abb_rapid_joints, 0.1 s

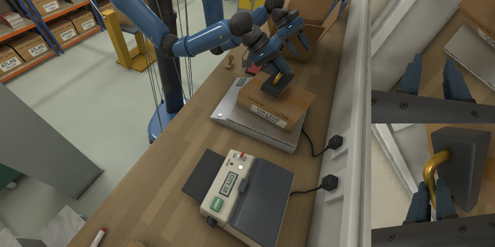R joints -48 43 79 4 -69 -83, 566 346 229, 48 64 -60, -51 -36 -78, 14. L joints 48 5 138 19 -90 119, 439 512 207, 74 35 -58, -9 -80 -59, 35. Torso joints 664. Camera 994 -86 620, -60 9 -80, 22 97 -5
T_ROB_R: MoveAbsJ [-48.1,42.7,79.5,4.0,-69.2,-83.3], vmax, fine, tool0;
T_ROB_R: g_MoveTo 13.9;
T_ROB_L: MoveAbsJ [48.5,4.6,137.6,18.7,-89.7,119.4], vmax, fine, tool0;
T_ROB_L: g_MoveTo 34.9;
Set_torso [664.2];

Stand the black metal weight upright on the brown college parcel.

T_ROB_R: MoveAbsJ [-48.2,42.8,76.2,3.9,-65.1,-83.5], vmax, fine, tool0;
T_ROB_R: g_MoveTo 0.0;
T_ROB_L: MoveAbsJ [48.6,4.3,138.2,18.9,-89.9,119.4], vmax, fine, tool0;
